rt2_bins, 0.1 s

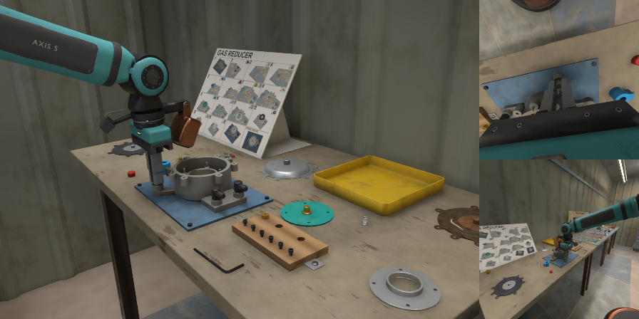R 618 -36 47, 1 0 -100, 14 99 0, 11. Base. Camera 194 -791 383, 62 70 -34, 74 -68 -5

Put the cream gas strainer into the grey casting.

0 128 128 128 128 128 128 235 128 128 128
